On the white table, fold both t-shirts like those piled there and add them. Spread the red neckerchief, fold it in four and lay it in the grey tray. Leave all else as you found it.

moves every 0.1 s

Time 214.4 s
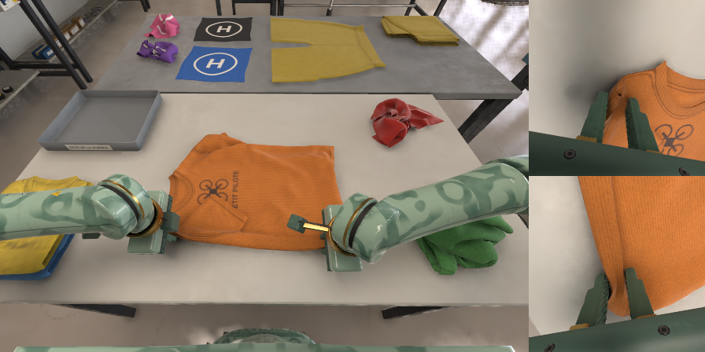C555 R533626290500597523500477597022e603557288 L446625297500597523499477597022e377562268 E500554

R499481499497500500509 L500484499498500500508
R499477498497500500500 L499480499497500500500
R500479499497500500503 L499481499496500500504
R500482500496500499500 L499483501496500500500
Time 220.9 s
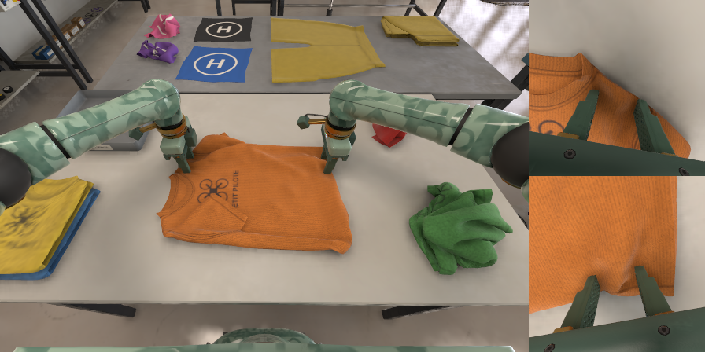C555 R543629349500600500500500600043e589556297 L444629350500600500499500600044e403563292 E500554

hold
R501504500500500500494 L499503500500500500494
hold
R500503500500500499493 L499503500499500500494
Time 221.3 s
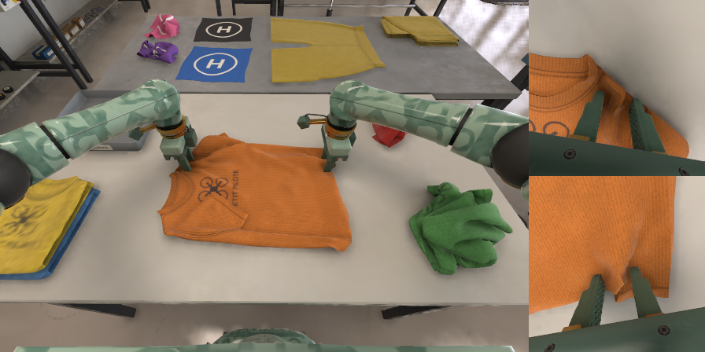C555 R543629349500600500499500600031e589556297 L444629350500600500499500600031e403563291 E500554

hold
R501504500501500500494 L499504500500500500493
hold
R501504500500500500493 L500503499500500500494
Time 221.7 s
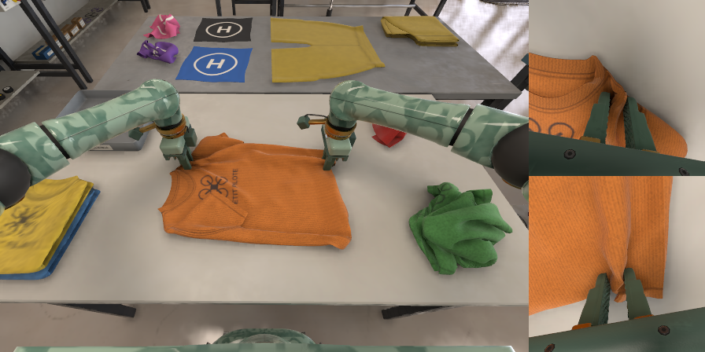C555 R543629349500600500499500600018e589556297 L444629350501600500499500600018e403563291 E500554

hold
R500504500500500500496 L499503500500500501495
L499504500
R501503500
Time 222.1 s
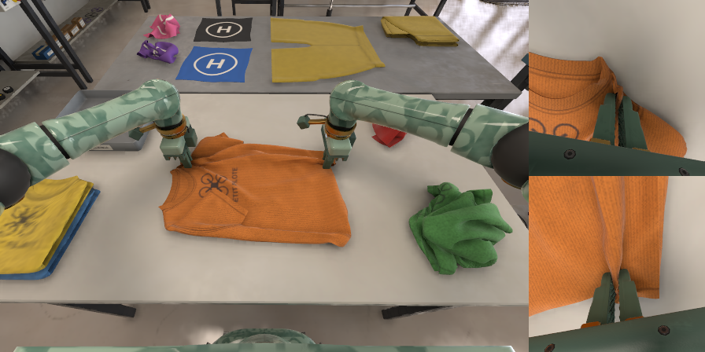C555 R543629349500600500499500600007e589556297 L444629350500600500499500600006e403563291 E500554

R501504500500501499495 L499503500
hold
hold
hold
L499504500
hold
R500503500
L499503500
R500504500
hold
L499504500
hold
hold
hold
L499503500
hold
hold
L499504500
hold
hold
L499503500
hold
L499504500
hold
hold
L499503500
hold
L499504500
hold
hold
L499503500
hold
L499504500
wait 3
L499503500
hold
hold
L499504500
hold
R500503500
hold
R500504500 L499503500
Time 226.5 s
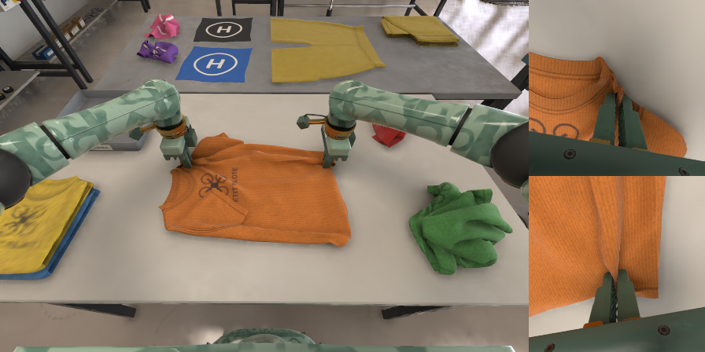C555 R543629349501600500500500600004e589556297 L444629350500600500499500600006e403563291 E500554

hold
hold
hold
L499504500
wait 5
R500497501502500500500 L499496500501500500500
R500490501504499500500 L499489501503500500500
R501483501505499501500 L499483502505500500495
R500480501505500501500 L499481501505500500500
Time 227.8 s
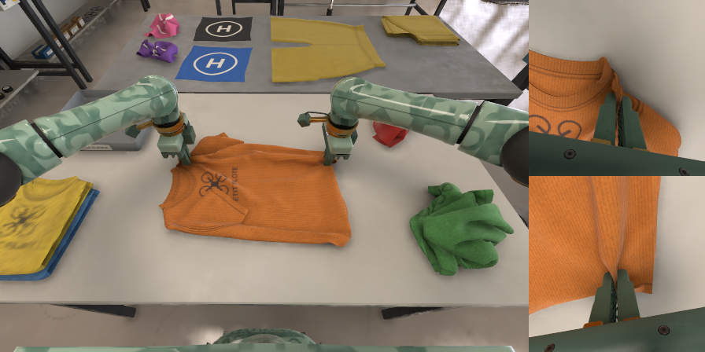C555 R543625349500600505499495600004e592554295 L444625350500600504499496600005e401561290 E500554

R500480501506500500500 L499480501505500500500
R500481501506500500500 L500480502505500500500
R501479502506500500500 L499479502506501500500
R500478501505500500500 L500478502506501500500
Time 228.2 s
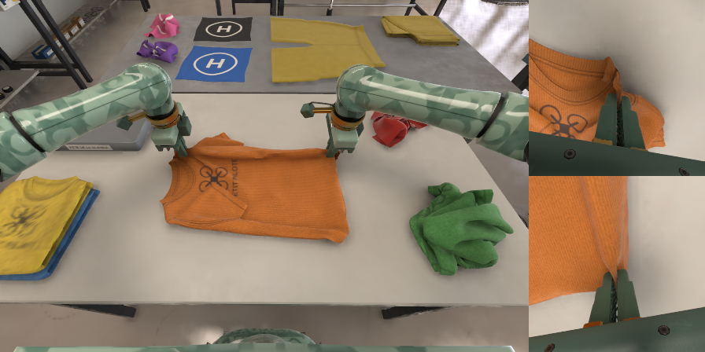C555 R543617350500599513499487599004e596551294 L444616351500599512500488599004e397558289 E500554

R500478502506500500500 L499478503506500500500
R500478503507500500500 L499478504506500500500
R500477505507500500500 L499477505507500500500
R500475506507500500500 L499475506507500500500
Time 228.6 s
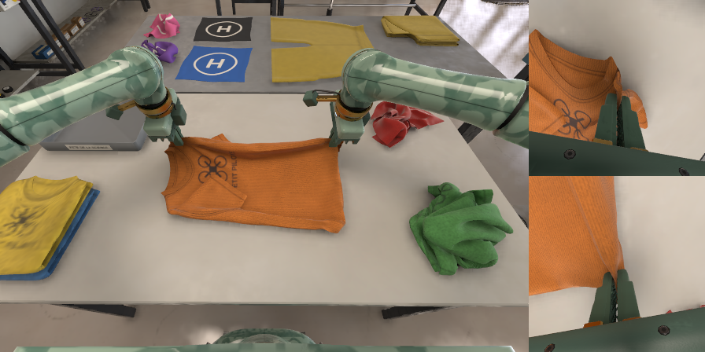C555 R543608351500598522499478598004e599546293 L443607353500598521500479598004e394554288 E500554

R500475506507500500500 L499475507507500500500
R500475507507500500500 L499475508507500500500
R499475508507500500500 L499475509508500500500
R499474510508500500500 L499474509508500500500
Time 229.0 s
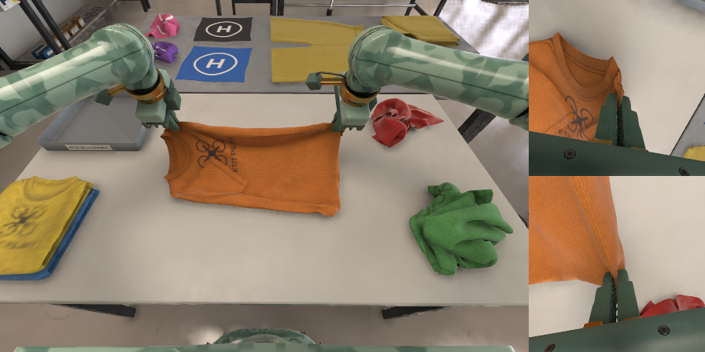C555 R543597355500595531499469595004e600542293 L443597356500595531500469595004e392551288 E500554

R500474510508500500500 L499474510508500500500
R500474511508500500500 L499474511508500501500
R499474511508500500500 L499473512508500500500
R499473512508500500500 L499473511508500500500
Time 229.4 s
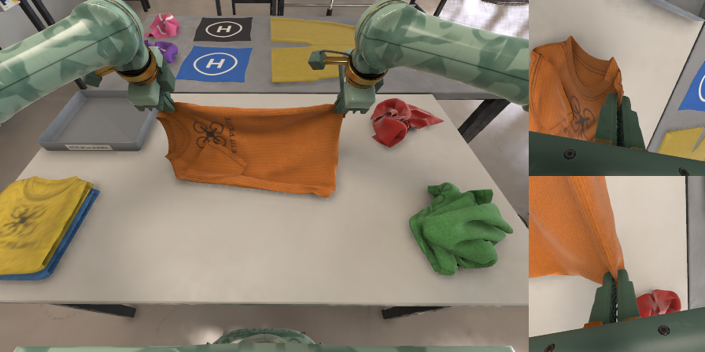C555 R543586359500591542499458591004e601538293 L443586361500591541500459591004e391547288 E500554

R499473512508500500500 L498474511508500500500
R499474512508500500500 L498474512508500500500
R500475512508500500500 L499475512508500500500
R500475512508500500500 L499474512508500500500
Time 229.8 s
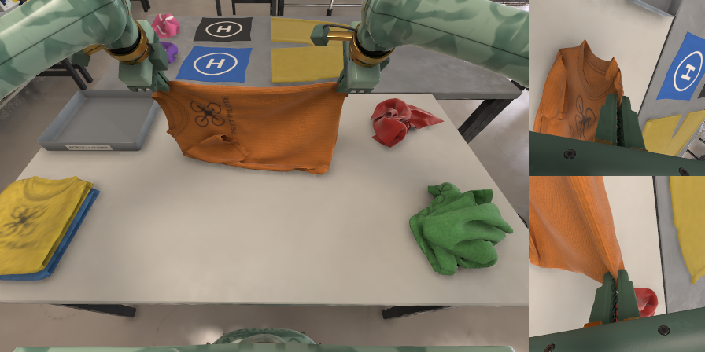C555 R542576365500586551499449586004e600535293 L442575366500586551500449586004e391544289 E500554

R500475512508500500500 L499475512507500500500
R499474512507500500500 L499475513507500500500
R499476512506500500500 L499476514507500500500
R500476513507500500500 L499477514507500500500
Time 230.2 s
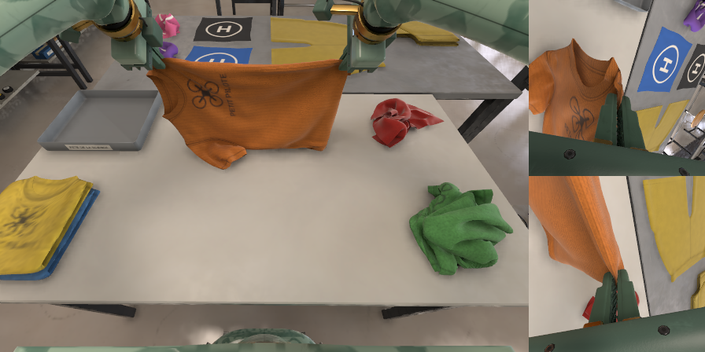C555 R542567370499581558499442581004e599532294 L442566371500581558500442581004e393541290 E500554

R500476514507500500500 L498477514506499500500
R500477514507500500500 L499476514506500500500
R500477515506500501500 L499477514507500500500
R499478515506500501500 L499478515507500500500
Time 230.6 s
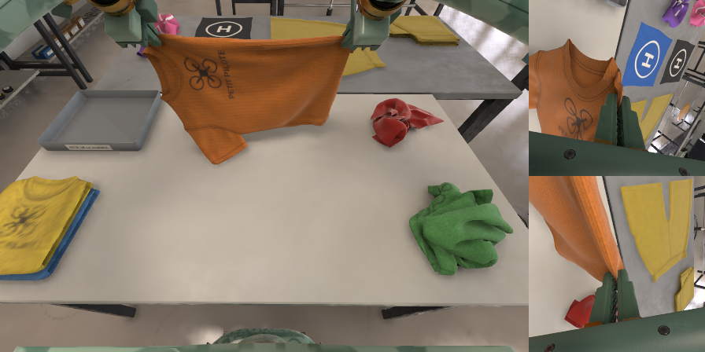C555 R542556377499575566499434575004e597529295 L441555378500575566500434575004e395538292 E500554

R499478515506500500500 L499478515506500500500
R500479514507500500500 L499479515506500500500
R500480515506500500500e494492502 L499480515506500500500
R500480515506500500500 L500480515506500500500
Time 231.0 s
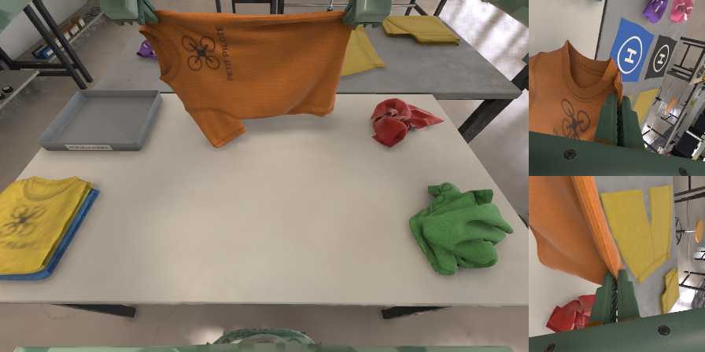C555 R542548383499569572499428569004e594527296 L441547385500570571500429570004e398536294 E500554

R500480515506500500500 L500481515506500500500
R500481514506500500500 L499482515506499500500
R500482514506500500500 L500482514506500500500
R500483514506501500500 L499483514506500500500
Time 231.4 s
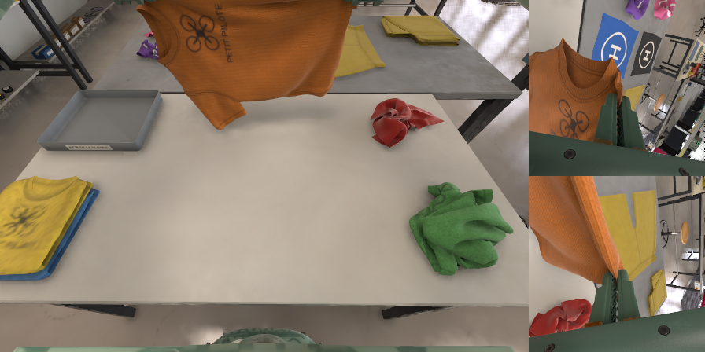C555 R542540390499564577499423564004e591525297 L441539391500564576500424564004e402533296 E500554

R500484514505500500500 L499484514505500500500
R499484513505500500500 L499485514505500500500
R500485513505500500500 L500485513505500500500
R500487511504500500500 L500486511504499500500
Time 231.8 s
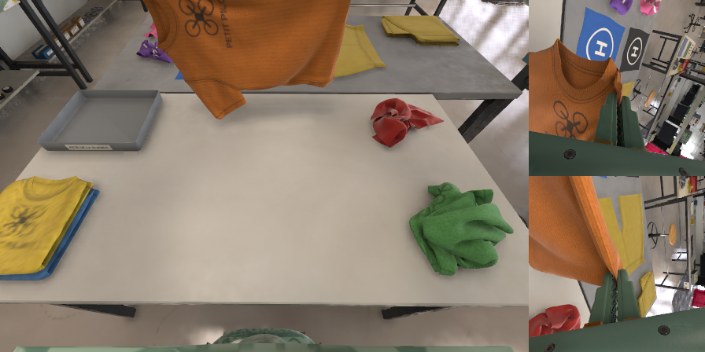C555 R542534396499559581499419559004e587523299 L440533397500560580500420560004e406531297 E500554

R500491507503500500500 L499490507503499500500
hold
hold
hold
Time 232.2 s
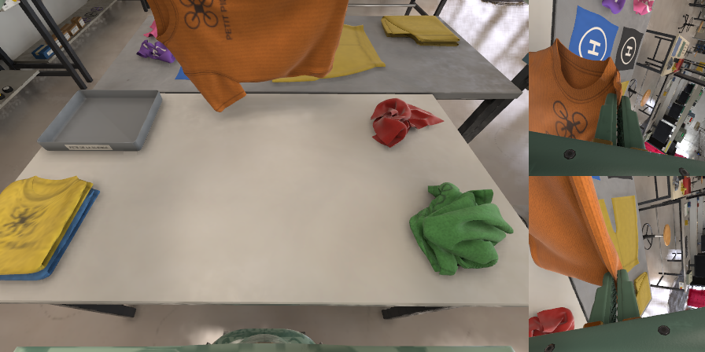C555 R541532398499557582499418557004e585523299 L440531399500558582499418558004e407530298 E500554

hold
hold
hold
hold
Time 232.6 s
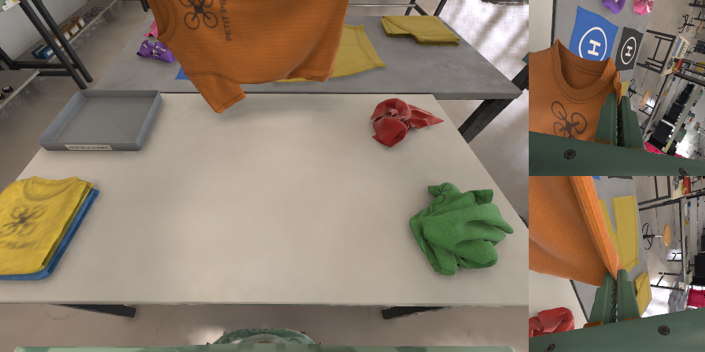C555 R541532398499557582499418557004e585523299 L440531399500558582499418558004e407530298 E500554

hold
hold
hold
hold
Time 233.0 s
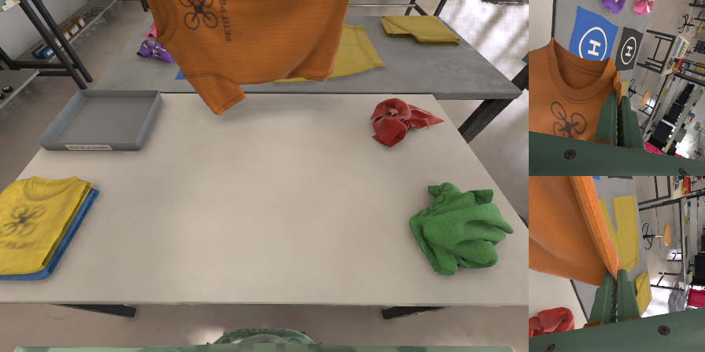C555 R542532398499557582499418557004e585523299 L440531399500558582499418558004e407530298 E500554

hold
hold
hold
hold
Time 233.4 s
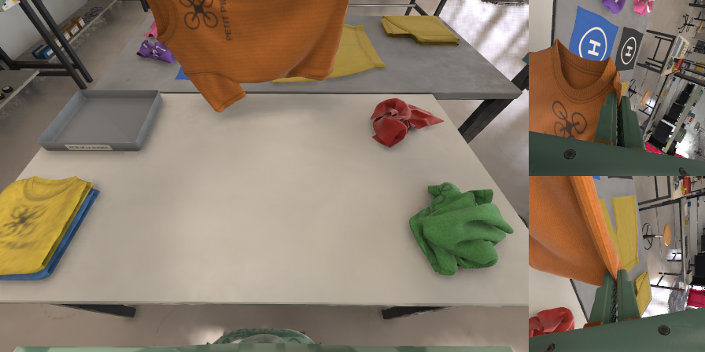C555 R542532398499557582499418557004e585523299 L440531399500558582499418558004e407530298 E500554

hold
hold
hold
hold
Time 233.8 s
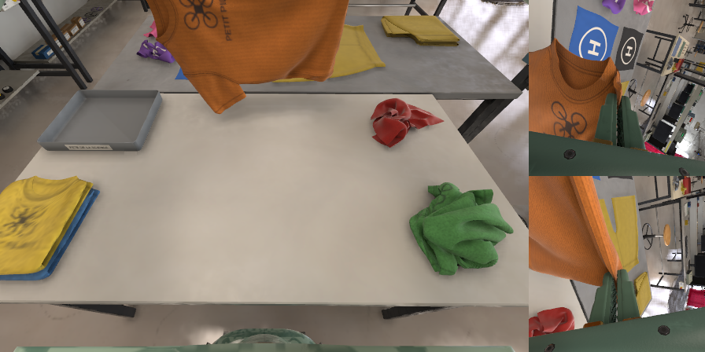C555 R542532398499557582499418557004e585523299 L440531399500558582499418558004e407530298 E500554

hold
hold
hold
hold
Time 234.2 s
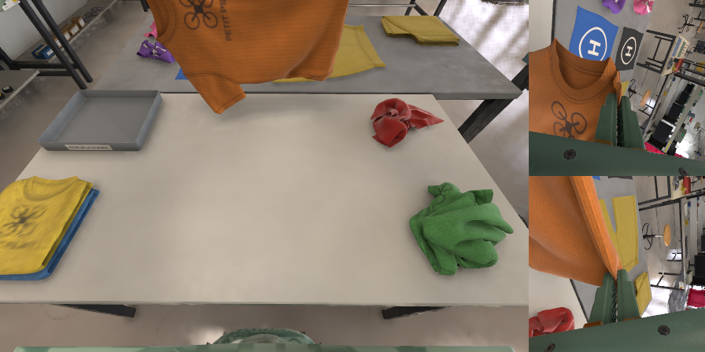C555 R542532398499557582499418557004e585523299 L440531399500558582499418558004e407530298 E500554

hold
hold
hold
R501500509 L500501508
R501502518 L500503516501500500500
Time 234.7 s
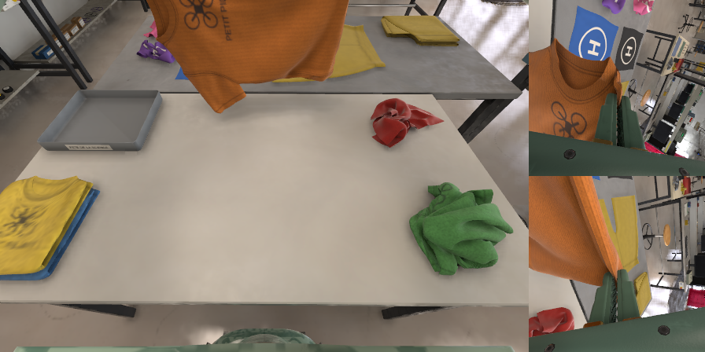C555 R542532399499557582499418557004e584523300 L440531401500558582499418558004e408530299 E500554

R501504520 L500505518502500501500
R501504516501501500500 L499505514
R501504510 L499505506
R501505505 L500505499
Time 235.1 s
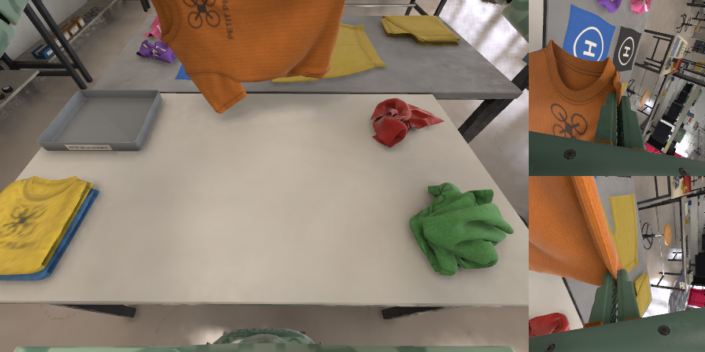C555 R542534406500557582500418557004e578523302 L440534407499557582500418557004e413530300 E500554

R500507498 L500508493500500500500
R500508491500500500500 L500510488499500500500
R501510485499500500500 L499511482
R501511481 L500510479498501500500
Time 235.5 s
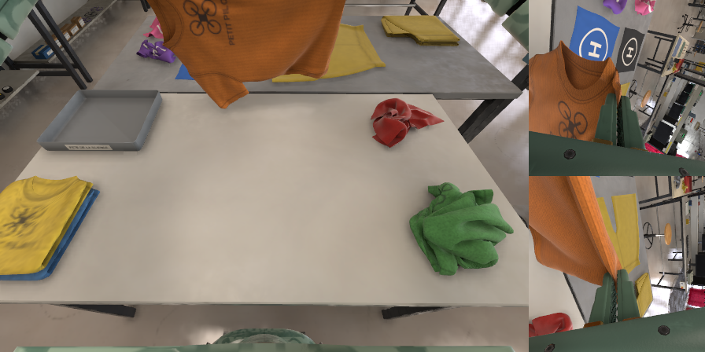C555 R542538403500557582500418557004e582526301 L440538402499557582500418557004e408534298 E500554

R500511479498500500500 L500509480
R500509479498500500500 L500508480498500500500e484501493
R500507480497500500500e515499494 L500506480498500500500e485502492
R500506479497500500500 L499504479497500500500e487501493
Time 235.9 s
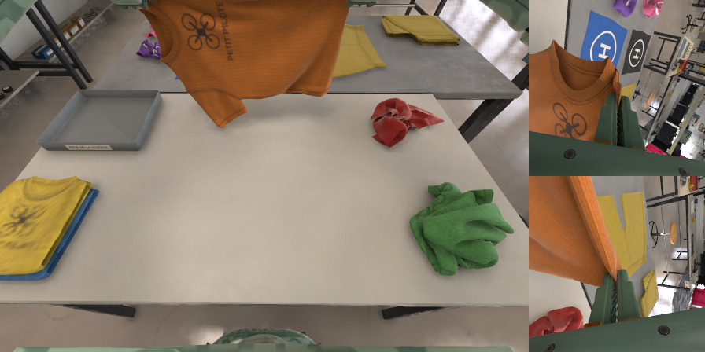C555 R542542395500559580500420559004e589527298 L440542394500559581500419559004e401536295 E500554

R500504478497500500500 L500504478497500500500
R501504477497500500500 L500504478497500500500
R501504477497500500500 L500504478497500500500
R500505478497500500500 L500505478497500500500
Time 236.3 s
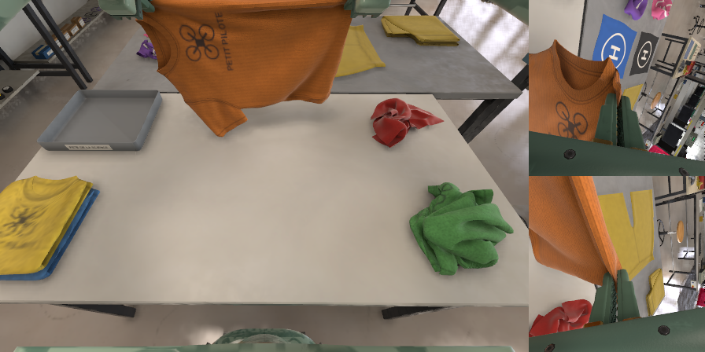C555 R542544386500562578500422562004e594527296 L440544385500562578500422562004e396537292 E500554

R500506479497500500500 L499507479497500500500
R500508479497500500500 L500510480496500500500
R500511480496500500500 L500513481495500500500
R500514482496500500500 L500515482495500500500
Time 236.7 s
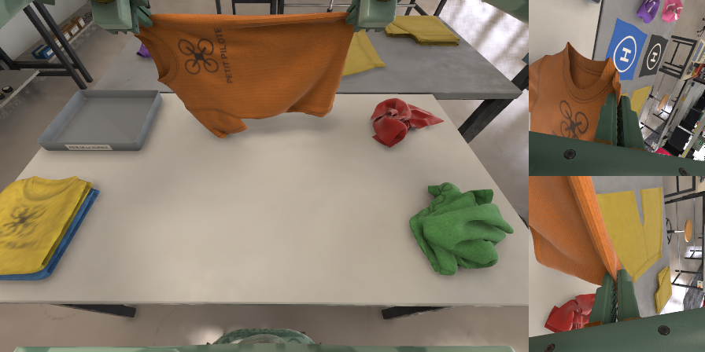C555 R542547378499565576500424565004e599528294 L440547378500566575500425566004e391538289 E500554

R500517482496500500500 L500517483496500500500
R500519482495500500500 L500518483496500500500
R501519482495500500500 L500519483496500500500
R500519482496500500500 L500518482495500500500
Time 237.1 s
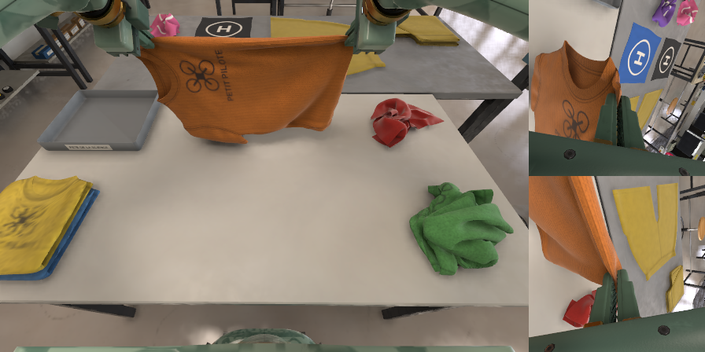C555 R542555370499570571500429570004e602530292 L440556370500570571500429570004e388540286 E500554

R500518482496500500500 L500516481495500500500
R500515481495500500500 L500514480495500500500
R500513478494500500500 L499512478495500500500
R500511476494500499500 L500509476495500500500
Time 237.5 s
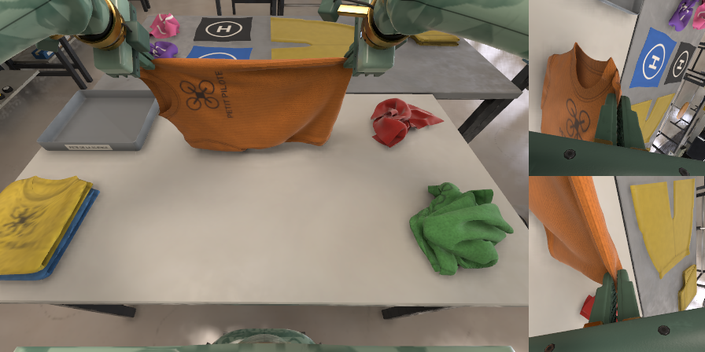C555 R542562362499575566500434575004e605531290 L440562361500575566500434575004e385541283 E500554

R501509475494500499500 L500508474494500500500
R500507474494500500500 L500507474494500501500
R500507474494500500500 L500507475494500501500
R500508474494500500500 L500508475494500500500
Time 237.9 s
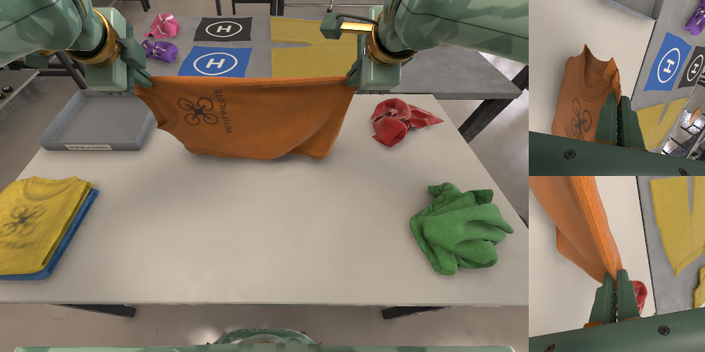C555 R542566351499580560500440580004e607530288 L440565351500580560500440580004e381540280 E500554

R500509476494500500500 L499510476493499500500
R501510478494500500500 L500510479494500500500
R501507486 L500506488496500500500
L500502495
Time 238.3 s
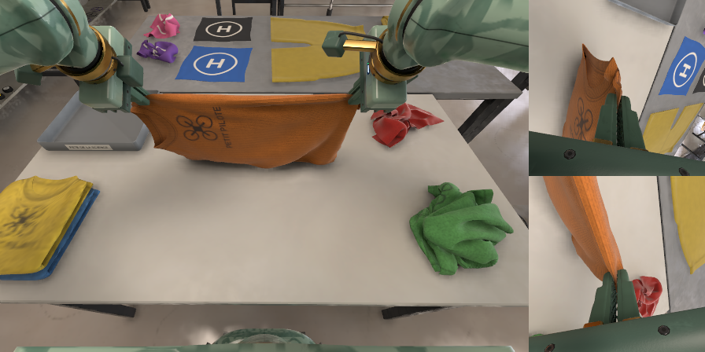C555 R542569343499584555500445584004e610530286 L440569343500584554500446584004e379540278 E500554

hold
hold
hold
R500499500499500500500
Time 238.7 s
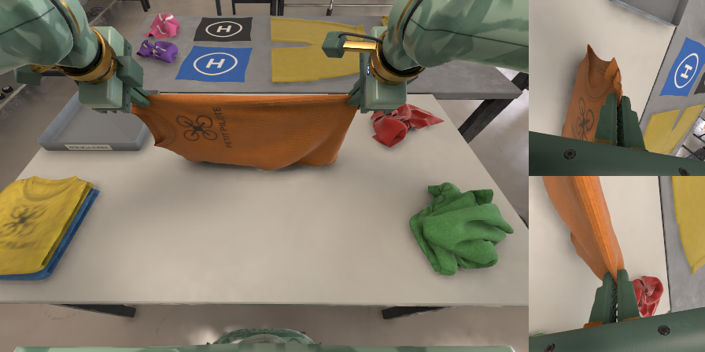C555 R542570343499584554500446584004e609530286 L440569343500584554500446584004e379540278 E500554

hold
R500503494498500500500 L500504495498500500500
R500509486497500500500 L500510487496500500500
R500514481495500500500 L500514482495500500500
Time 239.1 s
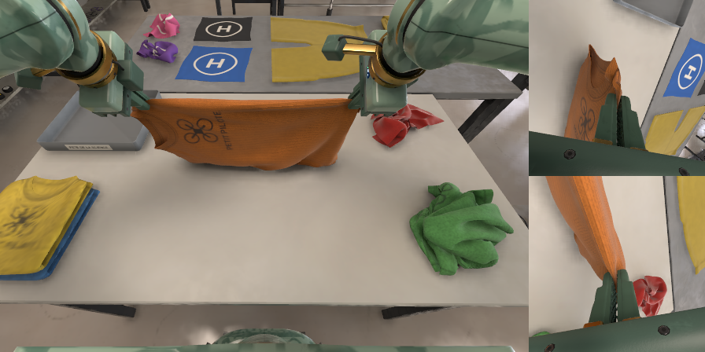C555 R542571341499585552500448585004e610530286 L440571340500586552500448586004e379540277 E500554

R500516481494501500500 L500516481495500500500
R500518481494500499500 L499518481495500500500
R500519482495500499500 L500519482494500500500
R500519482495500500500 L500519482494500500500
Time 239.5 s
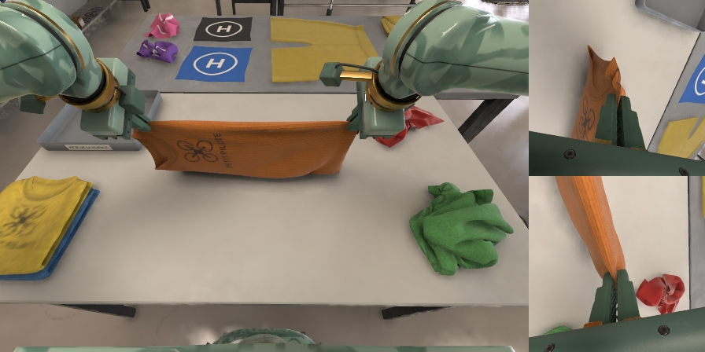C555 R542578334500589546500454589004e611532285 L440578333500589546500454589004e377542275 E500554

R500520482494500500500 L500519483494500500500
R500520483494500500500 L500520483495500500500
R500520483495500500500 L500521483495500500500
R501520483495500500500 L500520483495500500500
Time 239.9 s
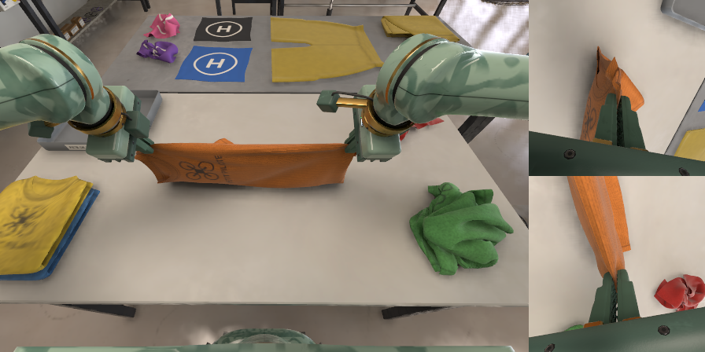C555 R542587326500592539500461592004e612535285 L440587326500592539500461592004e376545272 E500554

R501520483495500500500 L500519484495500500500
R500520484495500500500 L500519484495500500500
R500520484494500500500 L500519484495500500500
R500518484494500500500 L500518484495500500500
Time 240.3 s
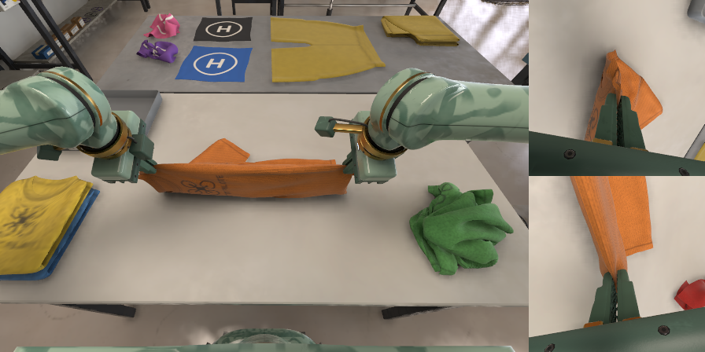C555 R542596319500595532500468595004e612539284 L440596319500595532500468595004e375547271 E500554

R500517483495500500500 L500518484495500500500
R500517484496500500500 L500517484496500500500
R500517484 L500516484497500500500
R500516485498500500500 L499516485
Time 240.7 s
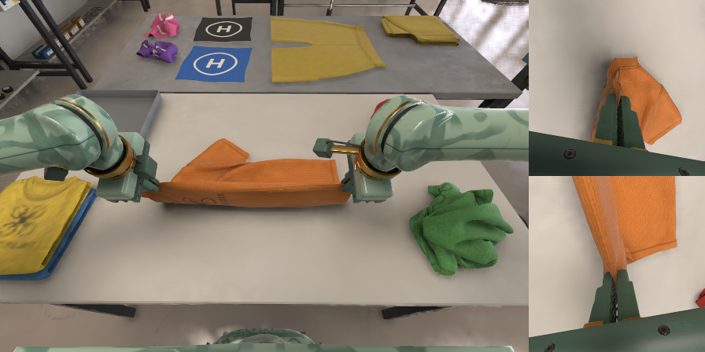C555 R542602313500596527500473596004e613543283 L440602313500596527500473596004e374550269 E500554

R500516485 L499516485499500501500
R500516486 L500516486499500500500
R500516486499500500500 L500515486498500500500
R500515486498500500500 L500515486
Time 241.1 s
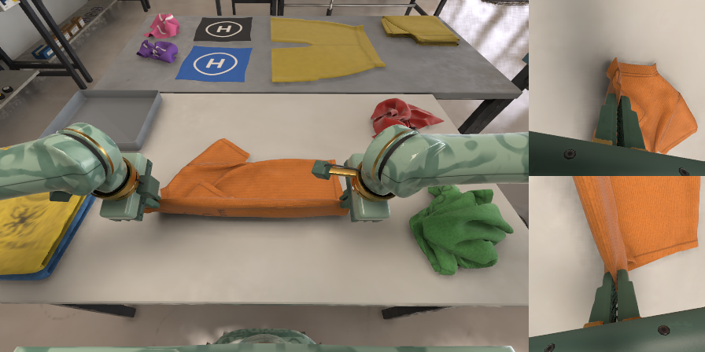C555 R542610307500597526500474597004e613547283 L440610307500597525500475597004e373553266 E500554

R500514486 L500515486499500500500
R500514486499500500500 L500514486499500500500
R500514486499500500500 L500513487
R500514486498500500500 L500514487498500500500
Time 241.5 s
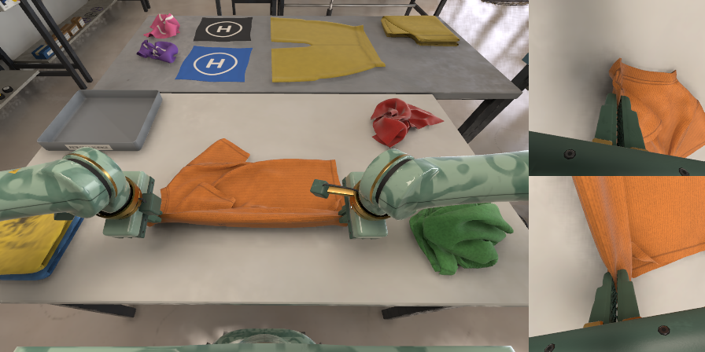C555 R542616301500597524500476597004e613551282 L440616301500597524500476597004e372556264 E500554

R500513487 L500513487
R500512487 L500512487
R501511487 L500511486499500500500
R501511487499500500500 L500511486
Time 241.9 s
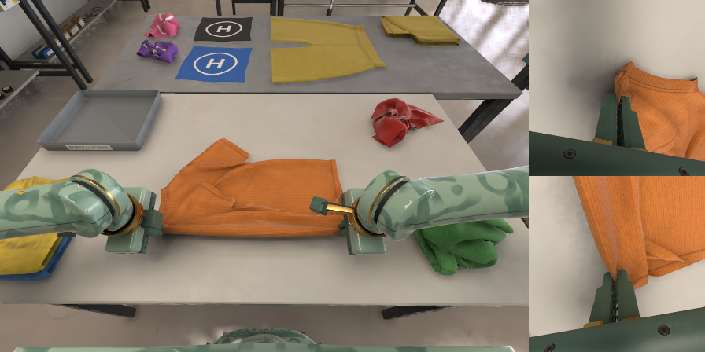C555 R542622295500597523500477597004e613555280 L440621296500597523500477597004e372558261 E500554

R500510487 L500511487
R500510487 L499510488
R500509487 L499509487
R500507490 L500506490
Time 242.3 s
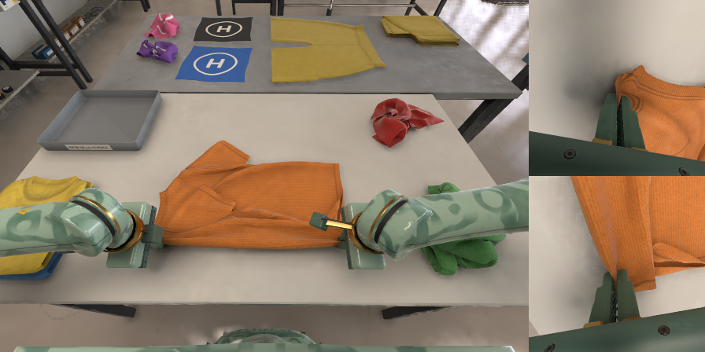C555 R542625291500598522500478598004e613558279 L440625291500597522500478597004e371560259 E500554

hold
hold
hold
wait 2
R501500499 L499500499
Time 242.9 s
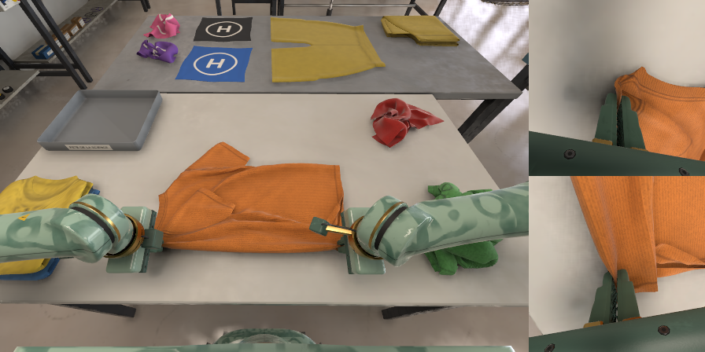C555 R542627289500598522500478598004e613559279 L440626289500597522500478597004e371561259 E500554

R502501499 L498501499
R503501499 L498501499499500501500
R504501499499500500500 L498500499
R505501499 L498500499
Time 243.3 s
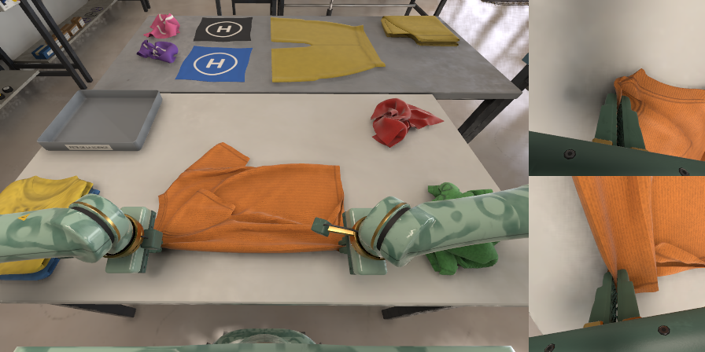C555 R543627289500598522500478598004e614559278 L440627289500598522500478598004e371560258 E500554

R505501500 L498500499499500500500
L498500499
R503501499 L498500499
hold
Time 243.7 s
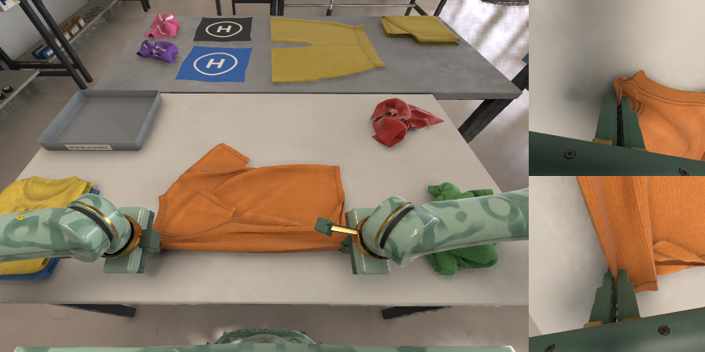C555 R544627289499598521500479598004e615558277 L439627289500598521500479598004e370560258 E500554

hold
hold
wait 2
R500499500499500499514 L500499499500500500515
R500497500 L501497499
